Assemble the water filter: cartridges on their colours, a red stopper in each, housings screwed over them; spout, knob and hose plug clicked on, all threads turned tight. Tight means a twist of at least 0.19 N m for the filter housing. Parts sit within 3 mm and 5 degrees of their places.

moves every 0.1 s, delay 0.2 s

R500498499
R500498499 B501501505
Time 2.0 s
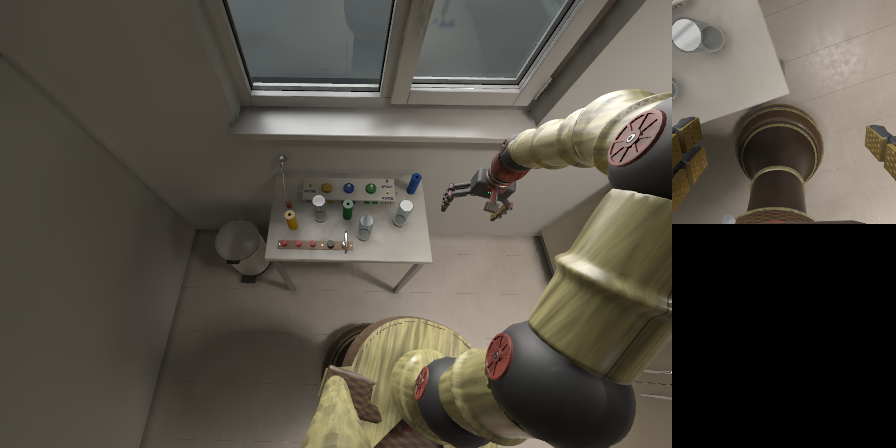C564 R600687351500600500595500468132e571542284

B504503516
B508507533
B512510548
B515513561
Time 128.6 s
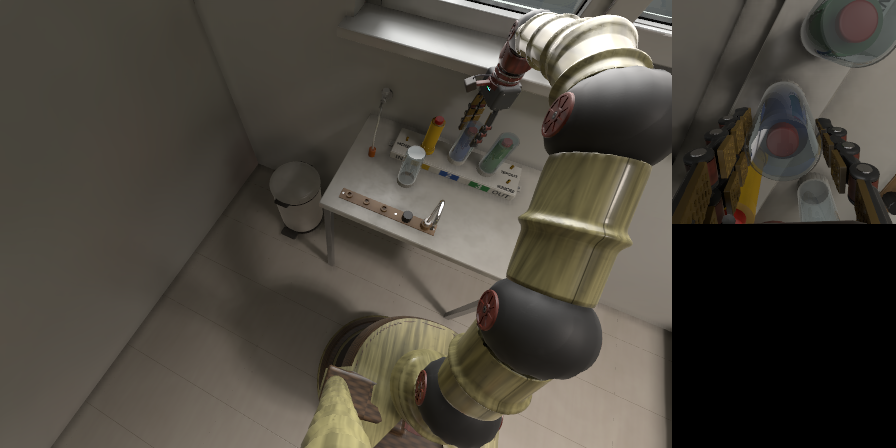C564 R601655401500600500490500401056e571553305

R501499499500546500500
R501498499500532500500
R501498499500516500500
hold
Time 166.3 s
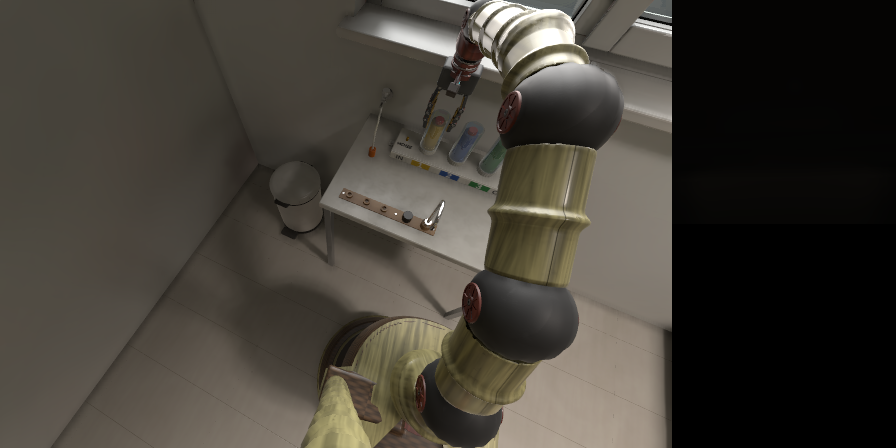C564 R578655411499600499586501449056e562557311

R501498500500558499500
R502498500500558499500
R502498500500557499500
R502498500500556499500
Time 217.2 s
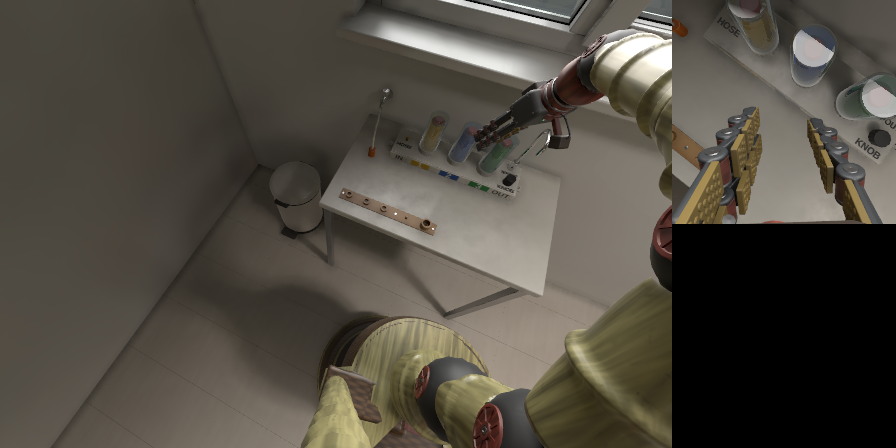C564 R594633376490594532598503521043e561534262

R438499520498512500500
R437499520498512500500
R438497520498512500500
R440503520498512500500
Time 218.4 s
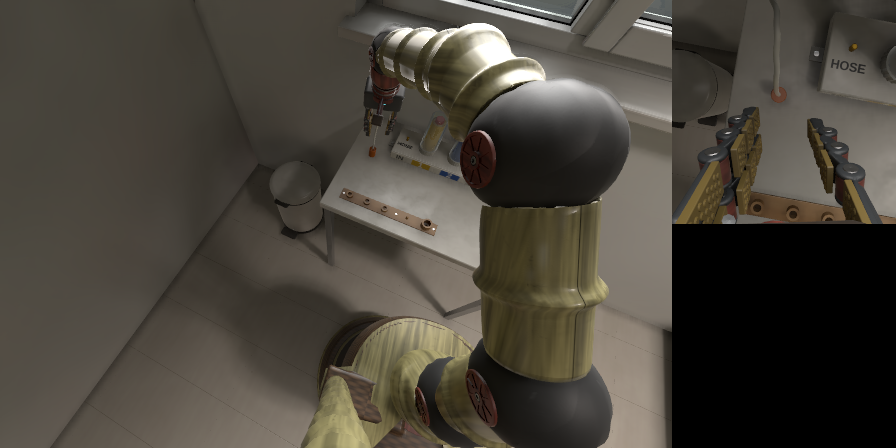C564 R531655403506597524597499477043e541546290

R503530506
R503514503
R503505500
R502500499500501500500
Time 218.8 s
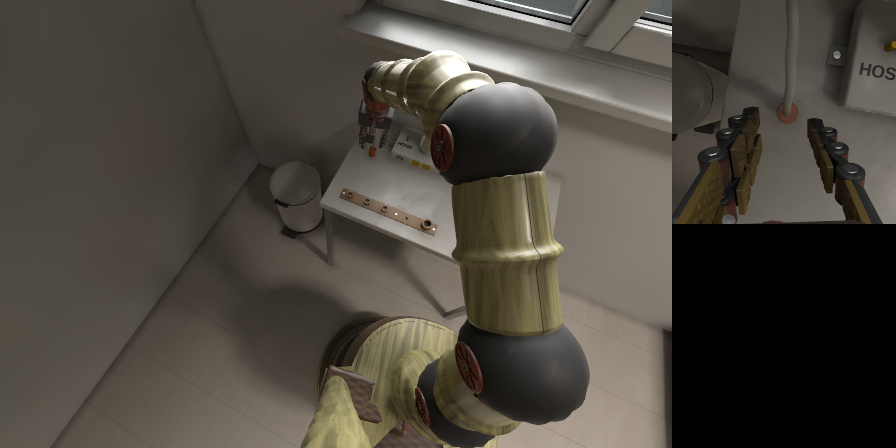C564 R531674408506597525597500477043e539554300

hold
hold
hold
hold
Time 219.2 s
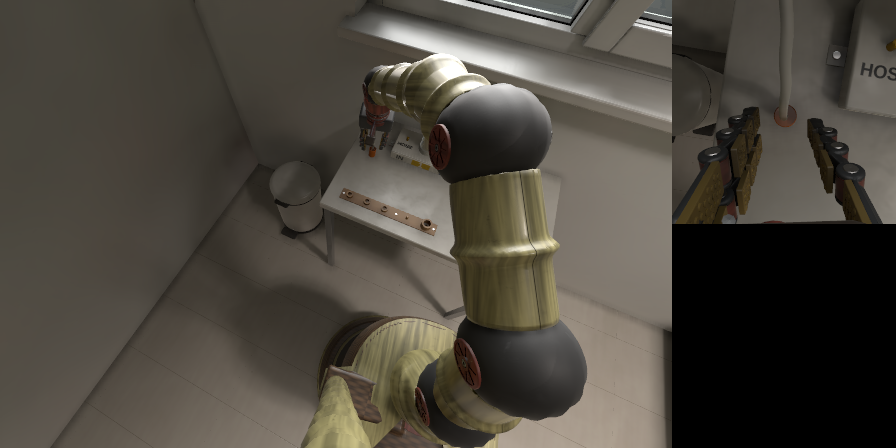C564 R531676409507597525597500476043e539555301

hold
R502498499
hold
R502498499
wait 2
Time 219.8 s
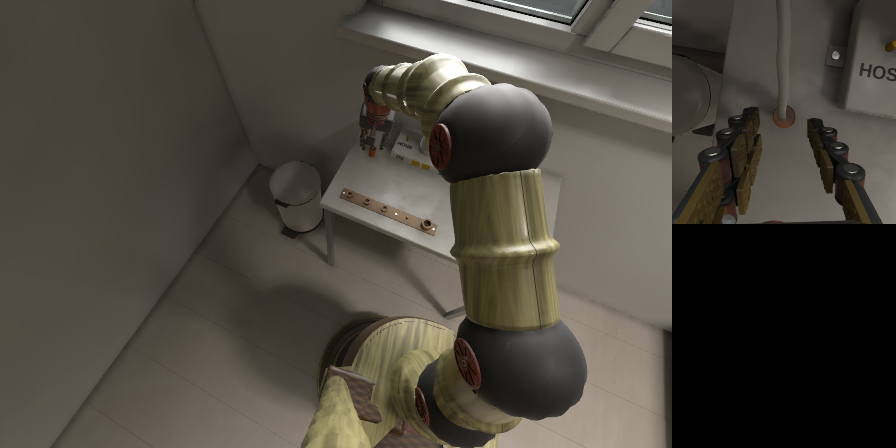C564 R532676409507597525597500476043e540555301

R500503499500500500506
R501509500
R501518502
R502522504
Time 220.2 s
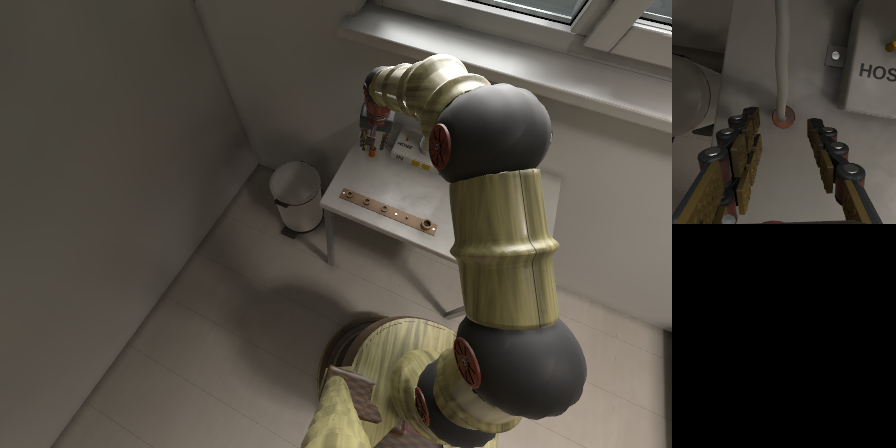C564 R532677409507597525597500476043e540556302

R502520504
R501513503
R501504501
hold
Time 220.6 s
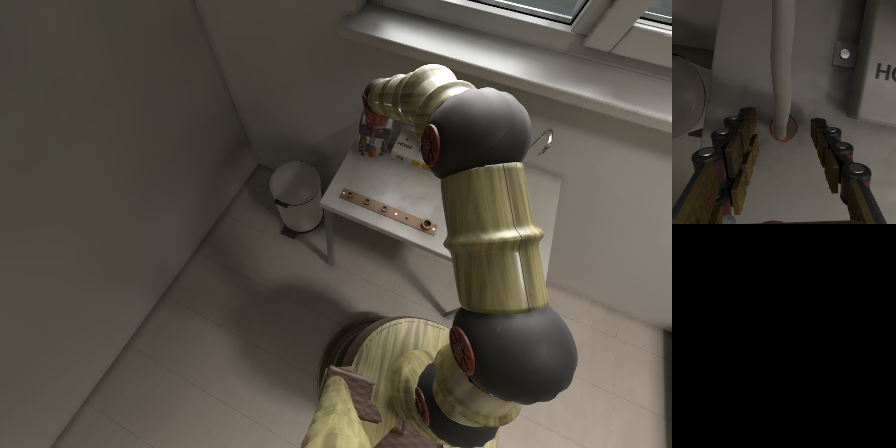C564 R532686411507597525597500476049e539560306

hold
hold
R500499499501500501466
hold
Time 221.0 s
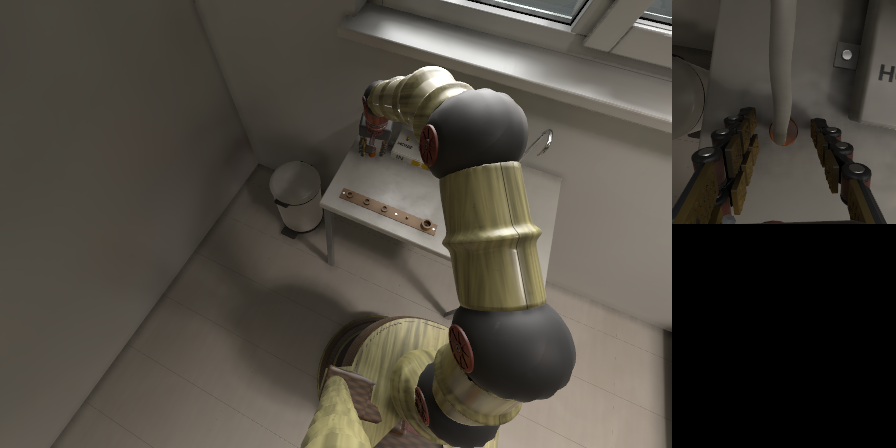C564 R532687411507597525597500476049e539561307

R501498499500500500500
hold
hold
hold
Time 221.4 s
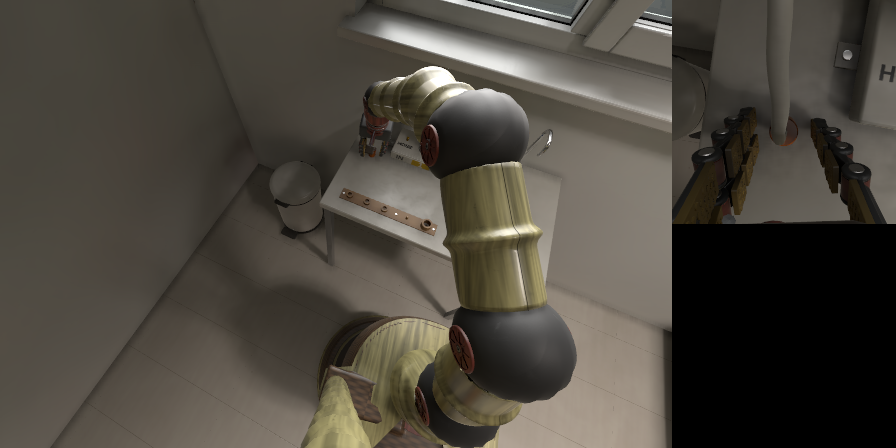C564 R532687411506597525597500476047e539561307

hold
hold
hold
hold
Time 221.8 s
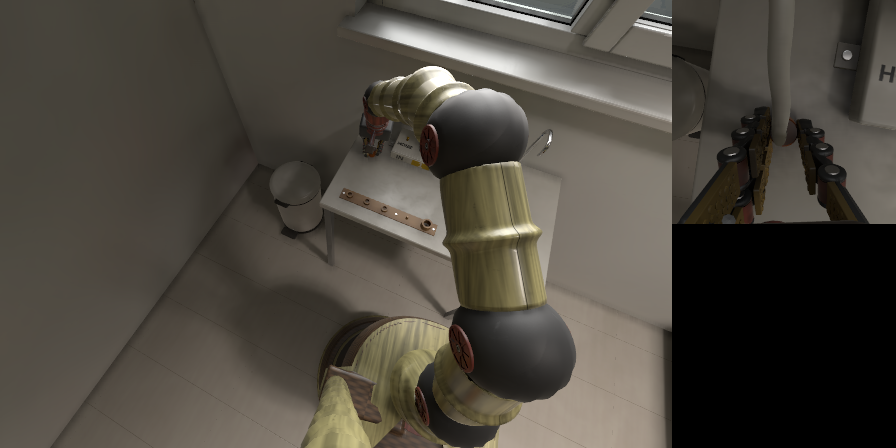C564 R532687411506597525597500476023e539561307

R500497499
R500492499500500500490
R500485499
R501477499
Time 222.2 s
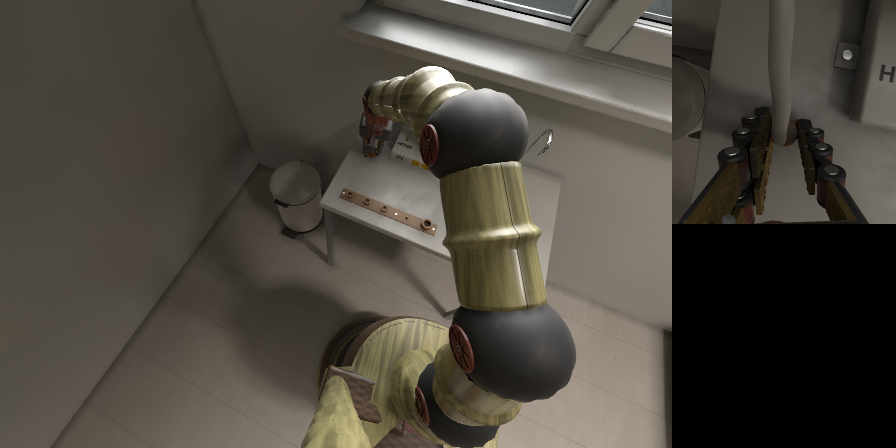C564 R532687411506597525597500476022e539561307

R504472499500503500500
R513470503499512501500
R524471508498521501500
R534475512498530501500
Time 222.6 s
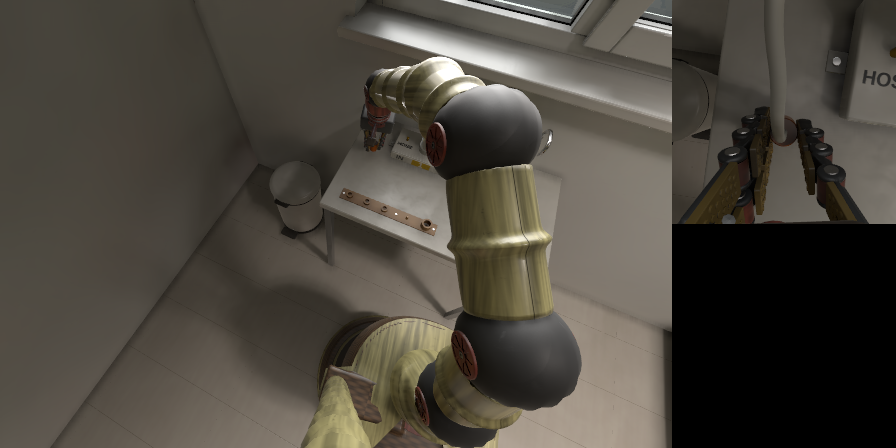C564 R533678411507597525596500473022e540558304

R539478514499535500500
R541481513500537499500
R539483513500536499500
R534489511501532498500
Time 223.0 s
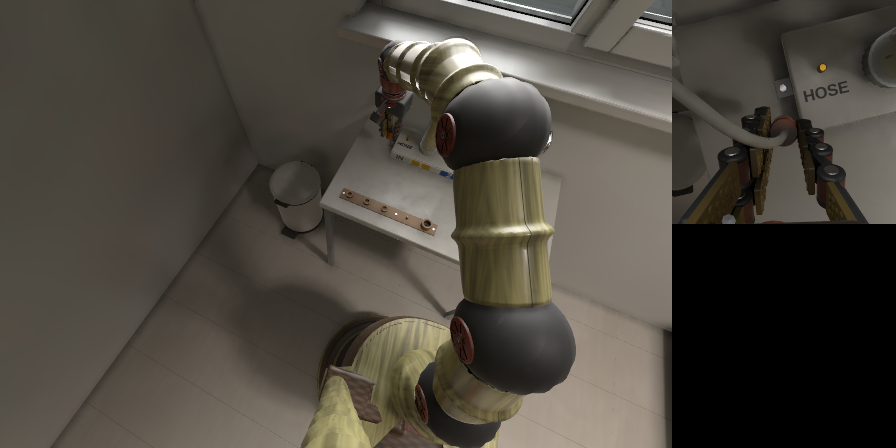C564 R547669416515597517576500435022e543558307

R528495509502526498500
R519501505502517498500
R511503503501510499500
R504503500
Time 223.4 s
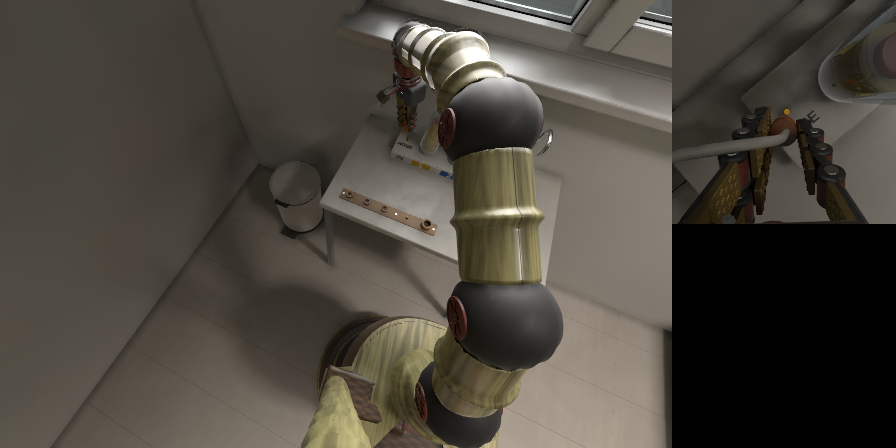C564 R560666420523597510542499409022e546563313

R501501499501501500500
hold
hold
hold
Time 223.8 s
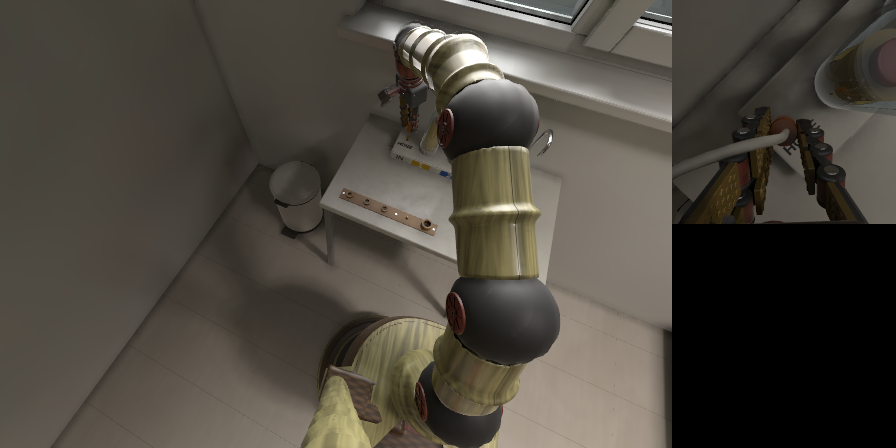C564 R561668421524597509537500407022e547565315

R502503499
R502508498
R502513498
R501514499500500500500
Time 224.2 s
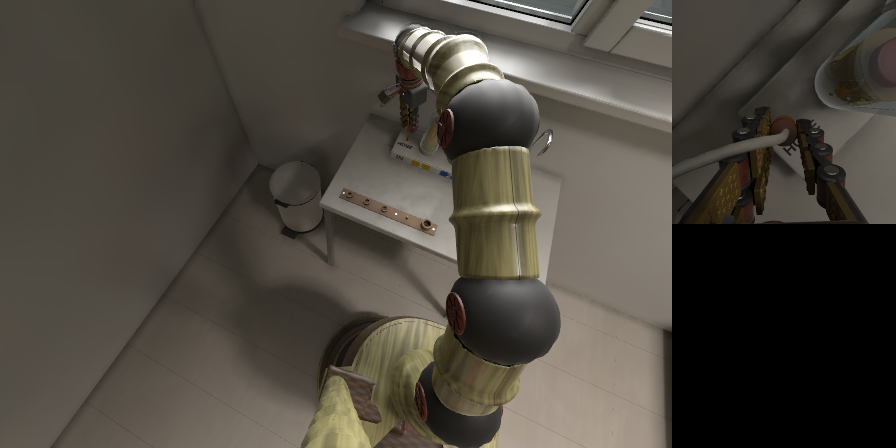C564 R562669421524597510537500407022e547565315

R501513499
R500510499
R500507498
R500506498
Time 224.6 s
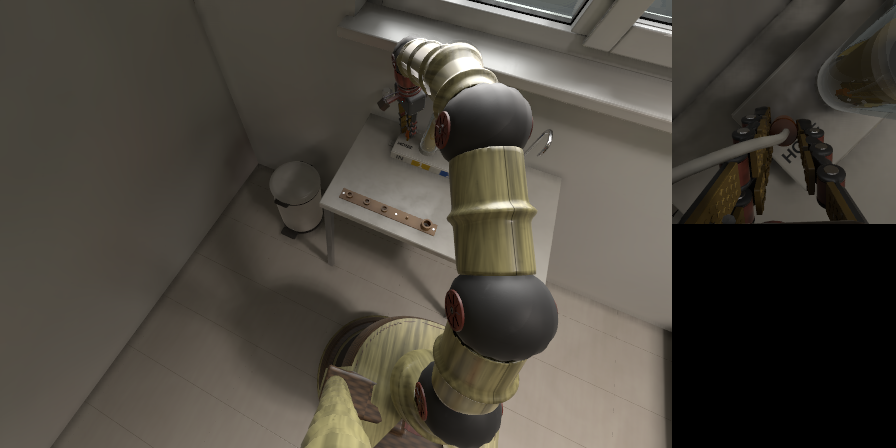C564 R562675421524597509537500407022e547567317

R501507498
R501508500
hold
R501505500
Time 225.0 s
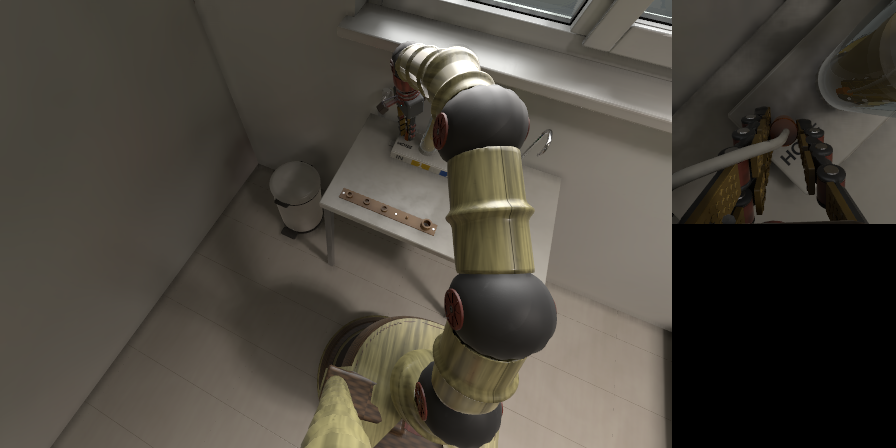C564 R562677421524597509537500407022e547568318

hold
hold
R501506499
R501509499
R501514499
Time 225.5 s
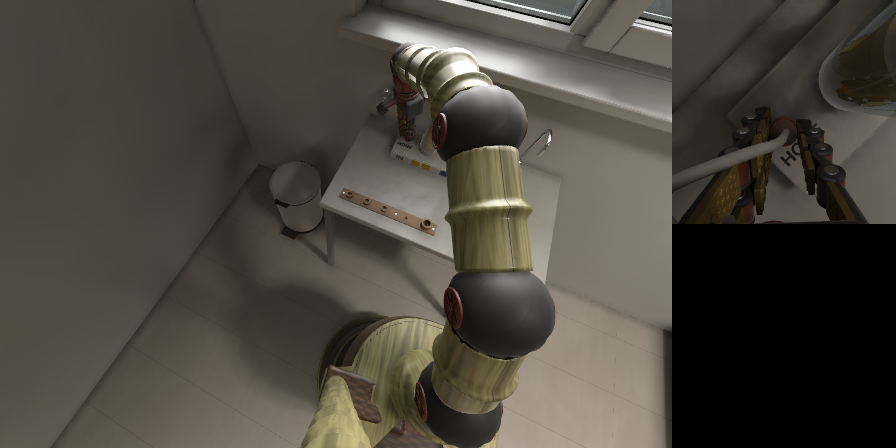C564 R562678422524597509537499407022e547569319

R500518498
R500522498
R501523498
R501522498
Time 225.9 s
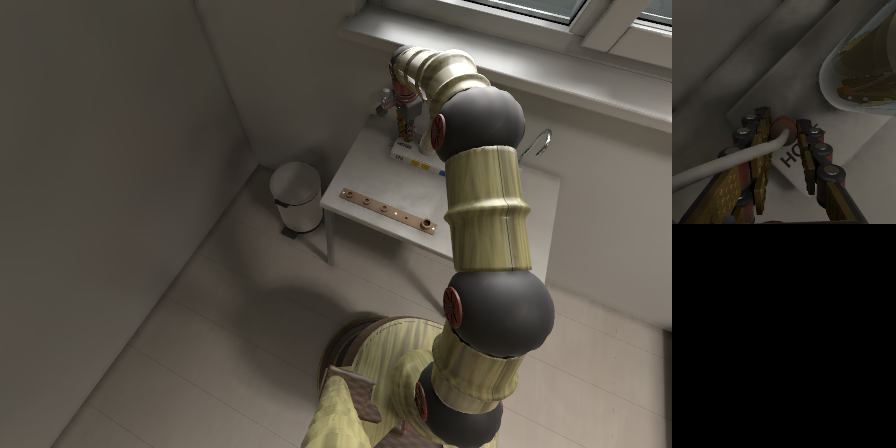C564 R562679422525596510537500407022e547570320

hold
hold
R501515498
R501508499
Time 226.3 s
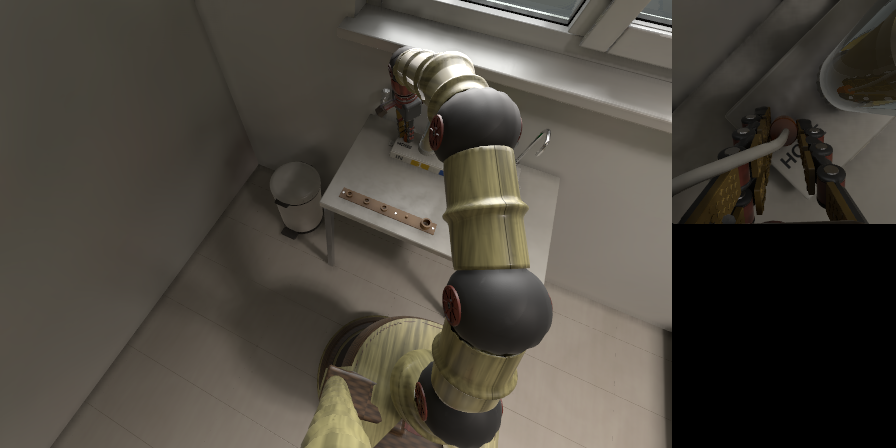C564 R562679423525596510537500407022e547571322

R501501499
R501495499
R501494499
hold
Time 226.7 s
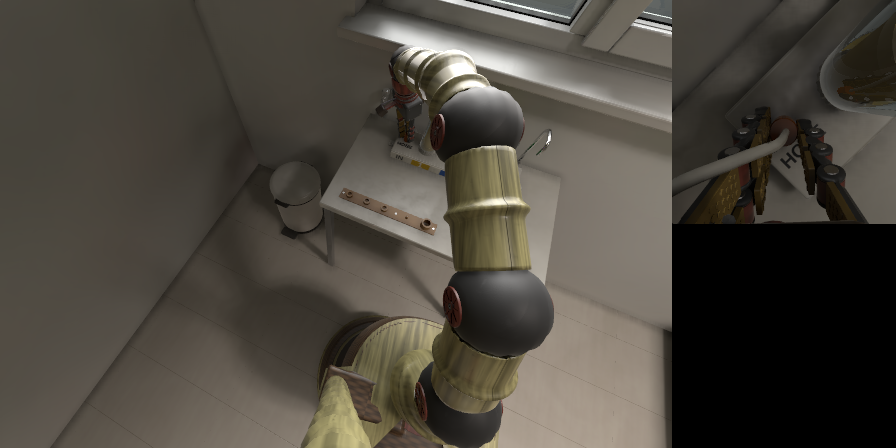C564 R562679422525596509537499407022e547570319

hold
R500494499500500501516
hold
hold
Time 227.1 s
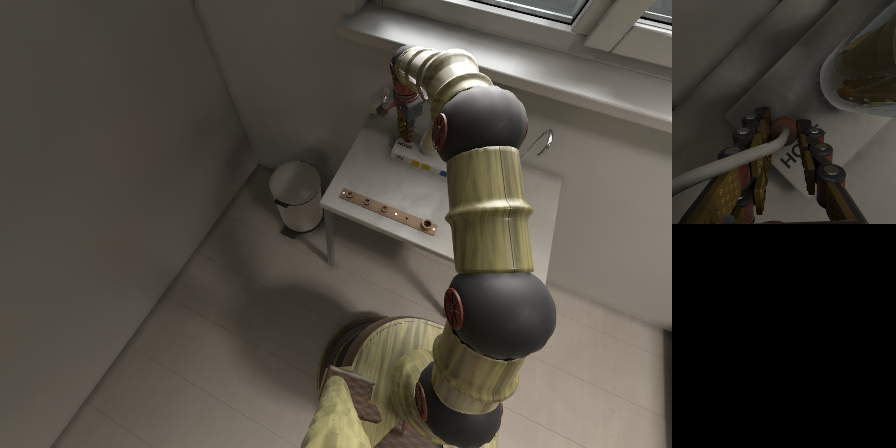C564 R562679421524597509538499407022e547569317

hold
hold
hold
R501500499
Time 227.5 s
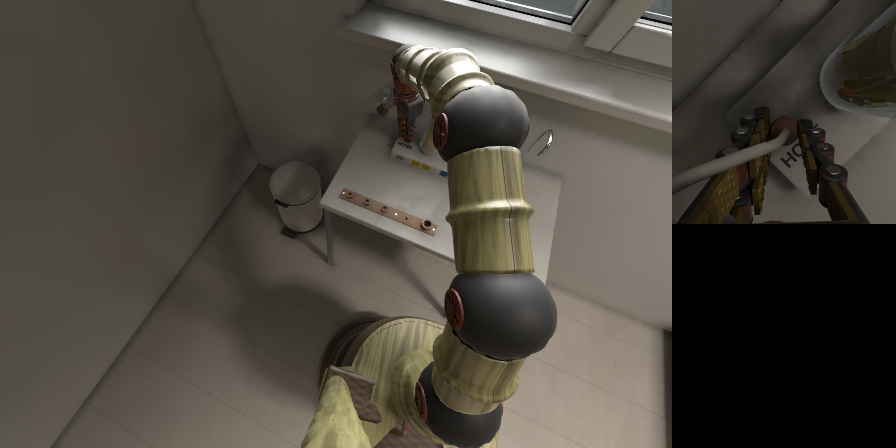C564 R562678421524597509538500407027e547568317

hold
R498498498
R491495495
R483490491
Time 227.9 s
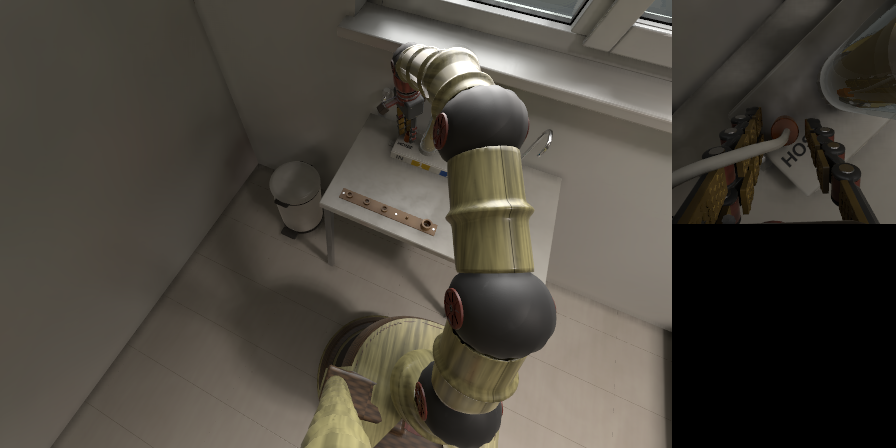C564 R561678421524597509538500407038e547568317

R475486487
R470483485
R468482485
R471479486
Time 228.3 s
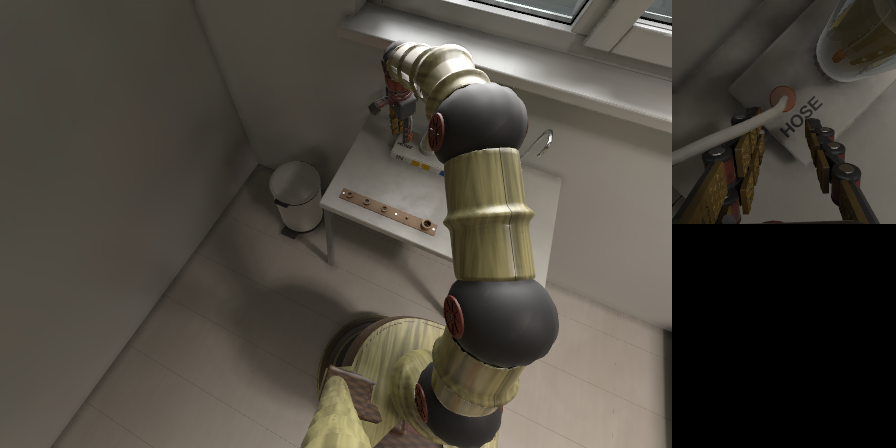C564 R554674417524597509538500407038e544566315

R474474488
R477466490500500500500
R480459490
R484459492
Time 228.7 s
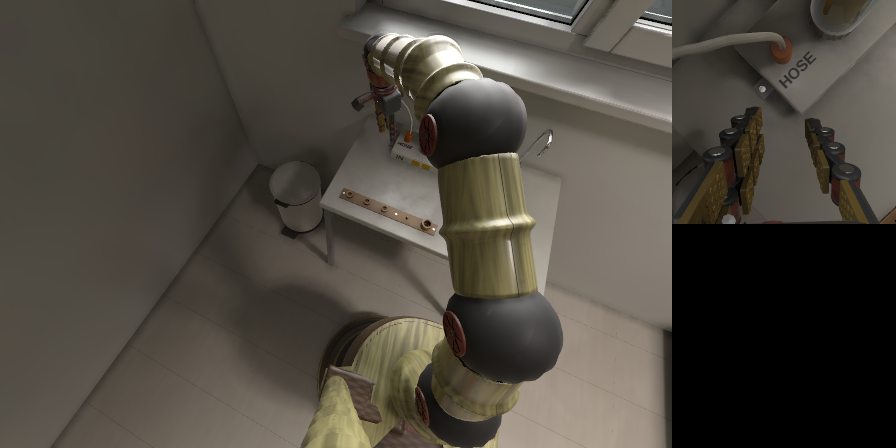C564 R542665413524597509538500407038e539560309

R490470494
R495483497
R498493498
hold
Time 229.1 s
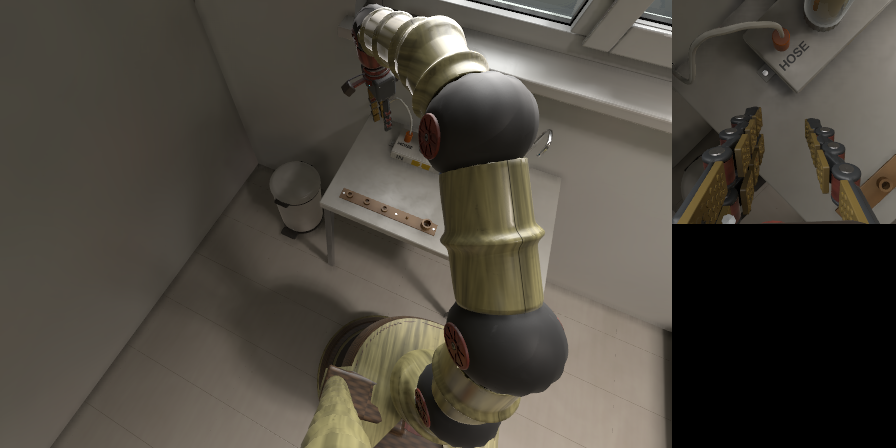C564 R536651410524597510538500407038e537554304

hold
hold
hold
hold
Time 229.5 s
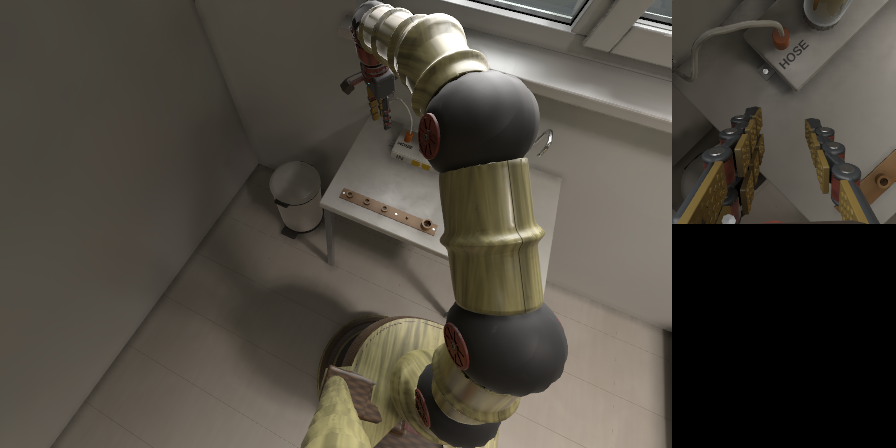C564 R535651410524597509538500407038e537554304

hold
hold
hold
hold
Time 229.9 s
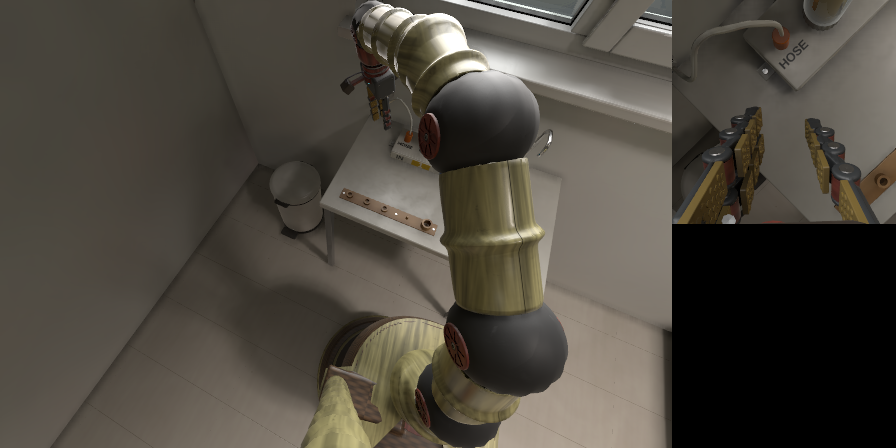C564 R535651410524597509538500407038e537554304

hold
hold
hold
hold
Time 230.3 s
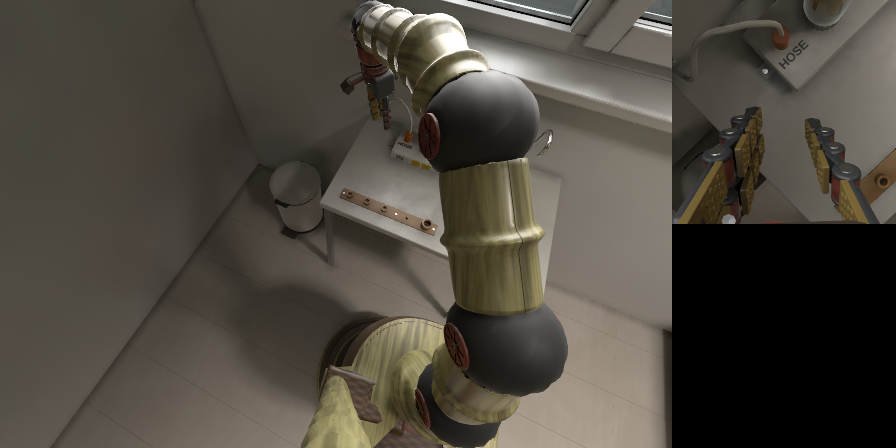C564 R535651410524597509538500407038e537554304

done
